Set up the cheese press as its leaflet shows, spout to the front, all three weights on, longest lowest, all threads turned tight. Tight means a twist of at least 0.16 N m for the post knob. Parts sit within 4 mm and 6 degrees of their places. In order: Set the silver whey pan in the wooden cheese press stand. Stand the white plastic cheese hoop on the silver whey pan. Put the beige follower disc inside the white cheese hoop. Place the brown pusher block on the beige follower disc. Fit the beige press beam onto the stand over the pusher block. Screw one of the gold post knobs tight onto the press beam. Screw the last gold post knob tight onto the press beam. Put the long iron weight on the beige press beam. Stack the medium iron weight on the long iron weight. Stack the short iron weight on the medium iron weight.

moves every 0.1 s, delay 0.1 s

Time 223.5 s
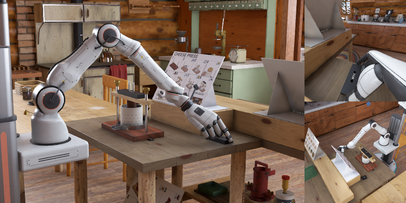C511 R578634761544584532559500419094t522488676i522645677m509562606r486557594l470555585e453517732

hold
hold
Rt500503500i500494501
Rt500505500i500491501
Rt500505500i500497501
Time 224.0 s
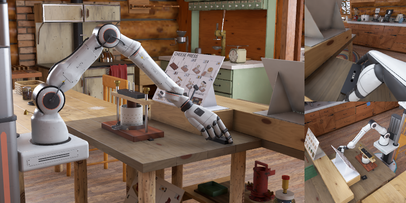C511 R578635761544584532559500419090t522491677i522642678m509562606r486557594l470555585e454517732

Rt500501500i500498500
Rt500512503i500485503m500500498r499501498l500500498
Rt500525503i500472503m500499495r500500496l500500496
Rt501536503i501462503r500500496l501500496
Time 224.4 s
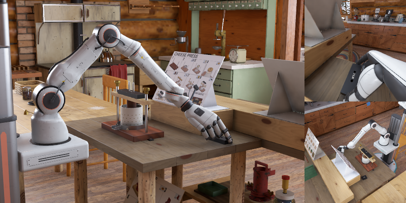C511 R578635761544584532559500419086t521494677i522639678m509562603r486557592l470555583e454517732

Rm500500495r500500496l501501496
Rt501534502m501500495r500500496l501501496
Rr500500496
Rm500500496r500501496l500501497
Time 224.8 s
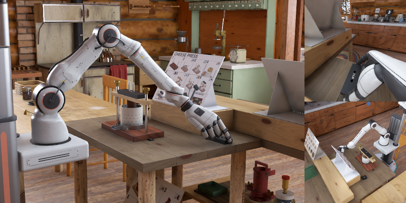C511 R578635761544584532559500419084t522494677i522639678m509561598r486557587l470556579e454517732

Rm500500496r500501496l500501497
R499496499
R499492499m500501496r499501496l500501497
R499486500
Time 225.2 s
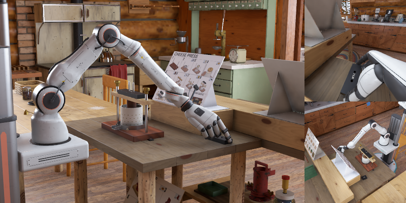C511 R578634761544584532559500419085t520494677i521639678m509562593r486558582l470558575e453517732

R500477500
R499466500i502464502m500502498r500502499l500501499
R497456499
R495446500500501500500
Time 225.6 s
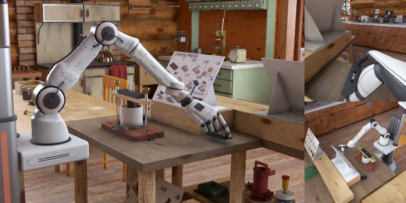C511 R578625761544584532559500419086t519494677i521639678m509564590r486559580l469559573e448512730

R493439501t504535502r499502499
R489437504
R483439506500500500500
R476442510
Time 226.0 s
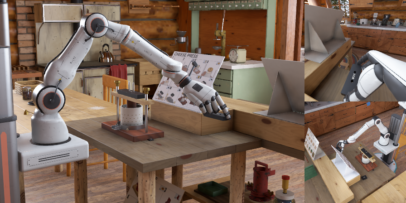C511 R574601762545584532558500419086t520494677i521638678m509564589r485561580l469559573e436503726

R469447512500500500500
R461453514
R455460516500501500500
R451467519
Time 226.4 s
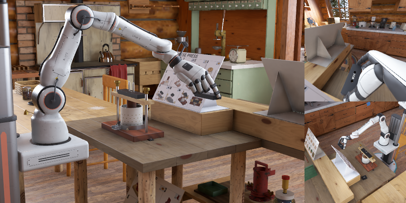C511 R557578768546583531557499418086t520494677i521638678m509564589r485561580l469559573e421496722

R449473520
R446478521501500501500
R445481520
R444485521500500501500
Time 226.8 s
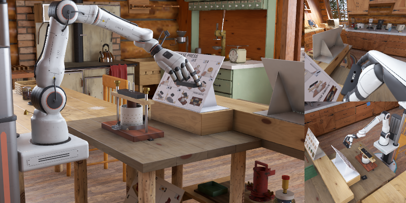C511 R538570775546583531556500417086t520494677i521638678m509564589r485561580l469559573e407492716

R443487521500501501500
R445490521
R443491522
R443492521
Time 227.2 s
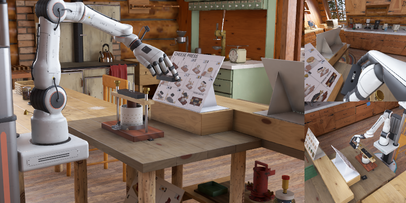C511 R510565786547583530555499416086t520494677i521638678m509564589r485561580l469559573e398491710

R443494521500500502500
R443496521
R446498521500500501500
R452501518
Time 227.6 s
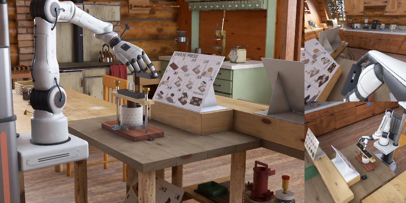C511 R486564794547583530554499416086t520494677i521638678m509564589r485561580l469559573e396491708

R461504514
R476507508
R488507504
R495504501t505535502
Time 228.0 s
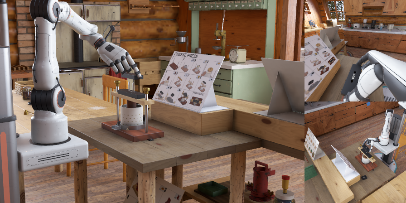C511 R474568799547583529554499416086t520494677i521638678m509564589r485561580l469559573e396491709

hold
hold
hold
hold
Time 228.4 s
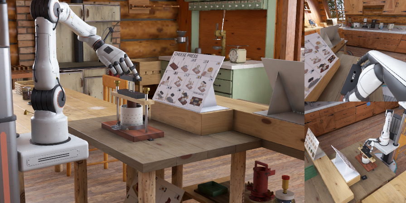C511 R474568799546584530555500416086t521494677i521638678m509564589r485561580l469559573e396491709

hold
R500497498
hold
R500498498
hold
Rt503535502
hold
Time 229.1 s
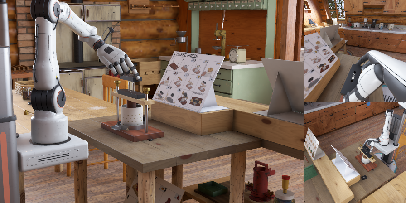C511 R474569799546584530555500416086t521494677i521638678m509564589r485561580l469559573e396491709

R500497498
R501497497501499499500
R501499497
R500501498
R500502499
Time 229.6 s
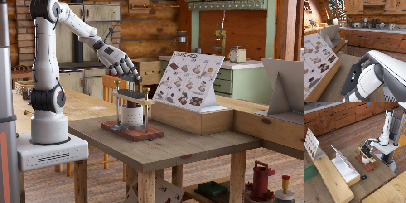C511 R475569799546583531555500417086t521494677i521638678m509564589r485561580l469559573e396491708

R500503498
R499503498
R499503498t502535502
R499502499
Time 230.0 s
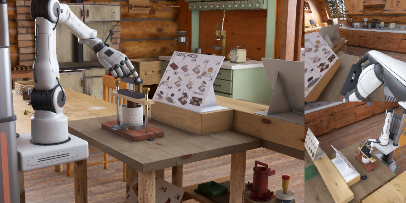C511 R475572799547583531555500417086t521494677i521638678m509564589r485561580l469559573e396491709

R500502498
R500503498
R499503498
R499503499
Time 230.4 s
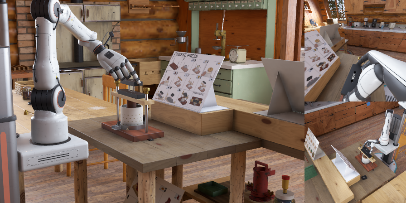C511 R475575799547583531555500417086t520494677i521638678m509564589r485561580l469559573e397491710

R499503499
R500503499
R499502498
R499502498
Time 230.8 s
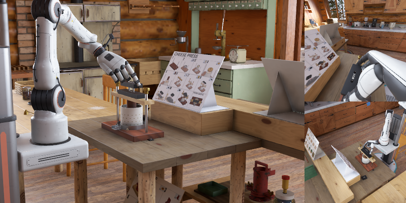C511 R475577799547583531555500417086t520494677i521638678m509564589r485561580l469559573e397491711

R499503498
R500503499
R500502499
R499502498
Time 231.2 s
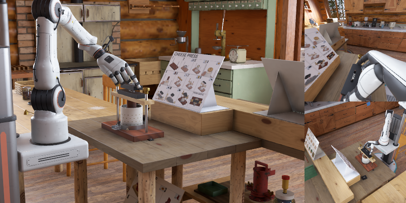C511 R475579799547583531555500417086t520494677i521638678m509564589r485561580l469559573e397491712

R499503498
R499503498
R500503498
R500503498
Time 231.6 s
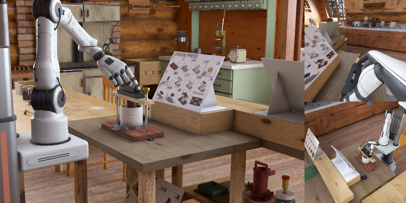C511 R475582799547583531555500417086t520494677i521638678m509564589r485561580l469559573e397491712

R500502499
R499501499
R499502499
R500497499
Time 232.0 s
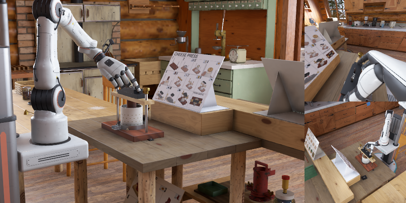C511 R475583799547583531555500417086t521494677i522638678m509564589r485561580l469559573e397491713

R500497499
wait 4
Rt502530503i501470503
R500501499t501512502i500488502
Rt500499500i500501500
R500501499t500499500
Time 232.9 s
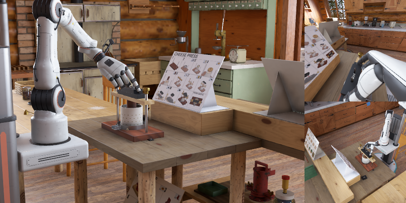C511 R475583799547583531555500417087t521493677i521639678m509564589r485561580l469559573e397491713

R500500499t500499500i500501500
R500499499t500499500i500501500
R500498499t500497500i500503500m500500501r500500501l500500501
R500497499t501494499i501506499m500499507r500500504l500500504
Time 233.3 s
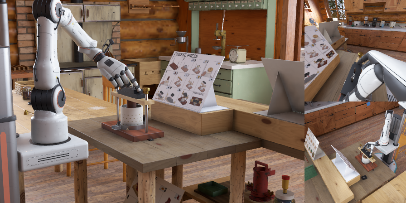C511 R475583799547583531555500417093t521490676i521643678m509564589r485561580l469559573e397491713

R500497499m500497511r500498505l501497507
Rt500498499m500498511r500497509l501498504
Rm500500508r500499506l501498506
Rm500500505r500501505l501499505
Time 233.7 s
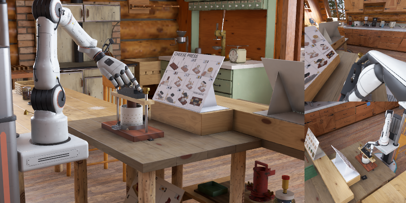C511 R475582799547583531555500417098t521486675i522648677m509562603r486558589l469556581e397491713

R500499499r500500503l501498504
R500495499l501500502
R501489499m500500501r500499502l501500502
R501485499r500499502
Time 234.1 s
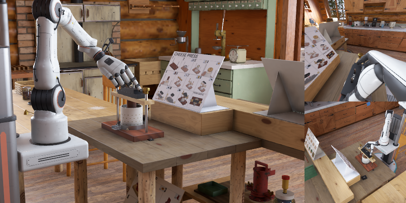C511 R475579799546583531555500417098t521485675i522648677m509561605r486558592l470556584e397491712

R500482500t501508502i500498501
R501476506t500514501i499492501
R502472515t500516501i499489501
R505478532t500511500i500489501
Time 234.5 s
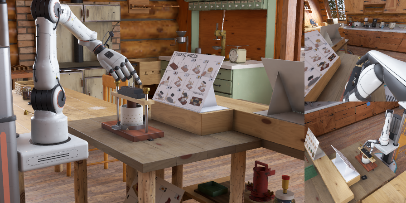C511 R475570802546583531555500417080t521499677i521639678m509561605r486557594l470556585e397491711

R507489547t500511500i500488500
R508499557t500513500i500488500
R508505558501501499500t500513500i500489500
R508510557501502499500t500511500i500488500
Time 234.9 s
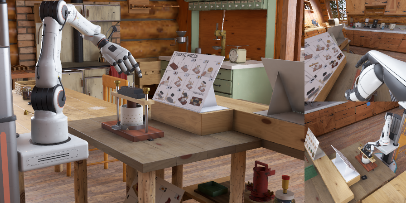C511 R478569827547583529553500415055t521516677i521622678m509561605r486557594l470556585e402495733

R508514555502502499500t500508500i500488500
R508518554502502499500t500502500i500495500
R507522552502503499500t500502500i500495500
R506528548502503499500l500500499
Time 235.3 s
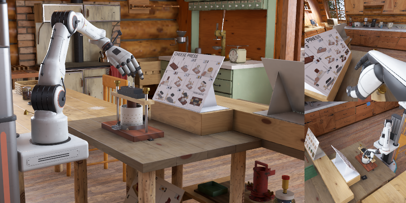C511 R480576848549583527549500413046t521520677i521614678m509561605r486557594l470556585e407508758

R506534543502503498500t500508499i501490499m500500497r500500497l500500497
R506542537502503498500t500501500i500498500m500501500r500500501l500500499
R504548529502503499500i500502500m500500501r500500501l500500501
R503553520501503499500
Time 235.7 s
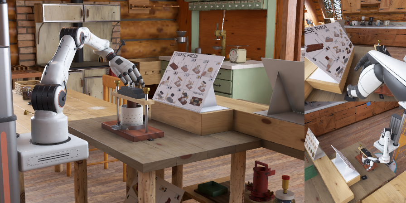C511 R483593864551582525543500410041t522523677i521609678m509562605r486557593l469556584e410526776

R502555513501502499500i500502500
R501548507502501500500l501500500
R500539503502500500500
R500527500501500500500
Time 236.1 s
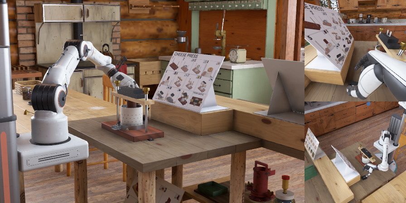C511 R483614868553582524540500408043t522522677i521611678m509562606r486557594l470556585e412538784

R499518499
R500506499
hold
R500499498
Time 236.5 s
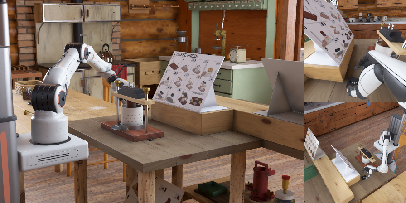C511 R483619869553582524540500409043t522522677i521611678m509562606r486557594l470556585e412540785

hold
R500500499
R500506499
R499514498
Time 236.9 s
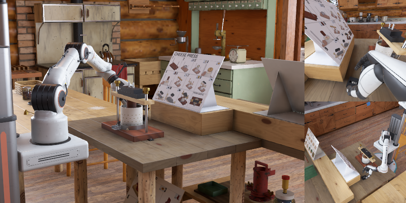C511 R483620869553582524540501409043t522522677i521611678m509562606r486557594l470556585e412540785

R499520497500499500500
R499521498
R499520498
R500517499t500502500i500498500
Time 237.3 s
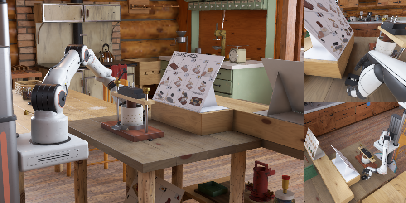C511 R483631868553582524541500409043t522522677i521611678m509562606r486557594l470556585e412544786

R500512499t500505500i500497500m500500499
R500508498t500503500i500498500m500501500
R500504498t500502500i500499500
R500502499t500509499i501491499m500500498r500500498l500500498
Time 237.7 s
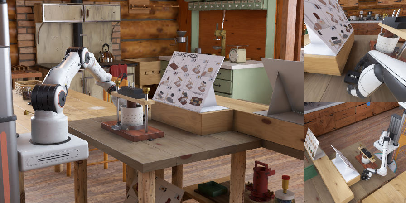C511 R483634868552582524541500409039t522526677i521609678m509562605r486557594l470556585e413545787

Rt500502500i500498500m500499500r500499500l501500500
Rt500504500i500496500r500499500l501500500
Rt499497500i499502500m500500501r500500501l500500501
Rt499504500i499496500
Ri500496500
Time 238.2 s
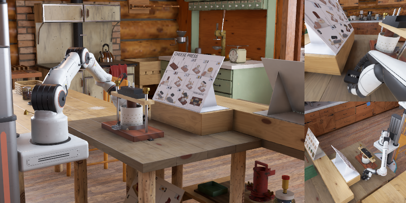C511 R483635868552582524541500409030t522531677i521603678m509562605r486557594l470555584e413546787

hold
Rt499504500i500500501
Rt500505499i501495499
Rt501517496i502482496m500500496r500501496l501501497
Rt502528492i503471492m500499495r500500496l501501496
Rt502531491i504470491m500500495r500500496
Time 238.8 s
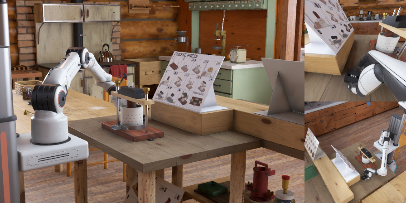C511 R483635868552582524541501409025t522535676i522600678m509561602r486557591l470556582e413546787

Rt502532491i504469491m500500495r500500496l501501496
Rm500500495r500500496
Rm500500496r500501496l501501497
Rm500500496r500501496l500501497
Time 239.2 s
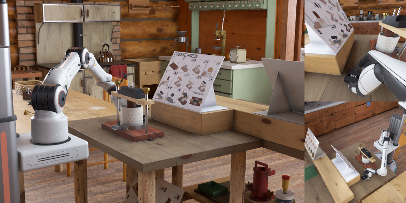C511 R483635868552582524541501409024t522535676i521600678m509561596r486557586l470557578e413546787

Rm500500496r500501496l500501497
hold
R499499498m500501497r499501497l500501497
hold
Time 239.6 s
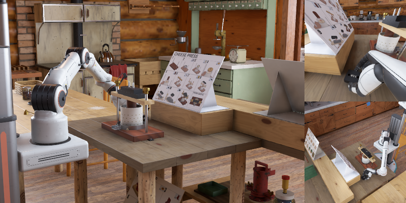C511 R483635868552582524541501409024t522535676i521600678m509561592r486558582l470559575e413546787

R499498498
Rm500502498r500502499l500500499
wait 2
R500496498r499502499
R500492498
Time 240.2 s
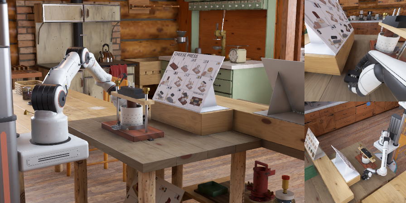C511 R483635868552582524541500409026t521535676i521600678m509564589r486561580l469559572e413545787

R500485499
R500478499
R499468498500498500500
R499458498500496500500
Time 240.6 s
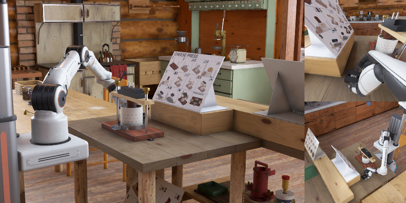C511 R483626868552582525542500409026t520535676i521600678m509564589r485561579l469559572e412540785

R500447496500491500500
R501440495500485500500
R501438492500481500500
R500441491500479500500
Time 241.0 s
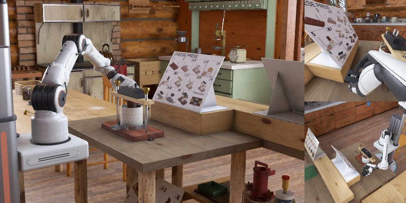C511 R483603867545582535560501420026t520535676i521600678m509564589r485561579l469559572e410521772

R500442489500478499500
R500443486500477499500
R500446483500476500500
R500447480500476500500
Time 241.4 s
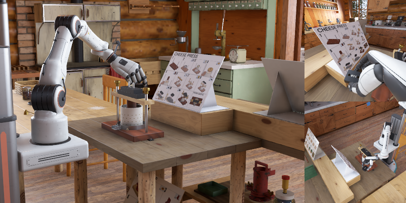C511 R483582864533582547582500442026t520535676i521600678m509564589r485561579l469559572e407502749

R500451474500475500500
R499453468500474500500
R499461463500475500500
R499469460500477500500
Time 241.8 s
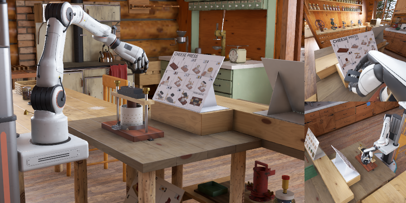C511 R482563853513582556597500477026t520535676i521600678m509564588r485561579l469559572e402493722

R498477461500480501500t505532491
R498483465500483500500
R499489468500485500500
R499493471500487501500
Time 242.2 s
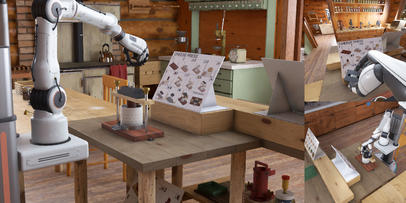C511 R480554836495582557600500509026t521535676i521600678m509564588r485561579l469559572e395491706

R499493471500487500500
R498495470500487500500
R498498469500488500500
R498499468500488500500
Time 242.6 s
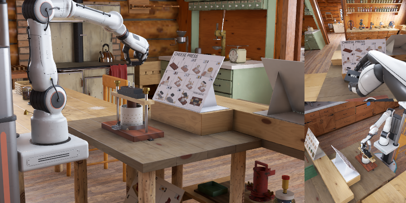C511 R479553824484582555596499528026t521535676i521600678m509564588r485561579l469559572e389492699

R498500468500488501500
R497505465499487501500
R497509462499487501500
R496513462500487501500
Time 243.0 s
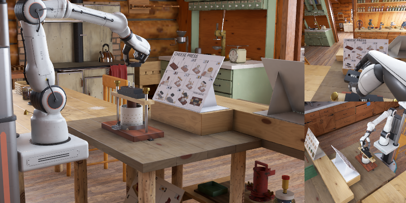C511 R478555809474582551589500545026t521535676i521600678m509564588r485561579l469559572e383492697

R497519468500489500500
R497526476500493500500
R498525486499496501500
R499518494
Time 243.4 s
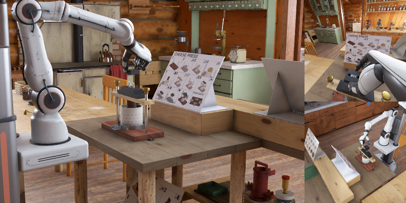C511 R477564798470582549584499555026t521535676i521600678m509564588r485561579l469559572e381493699

R500508498
hold
hold
hold
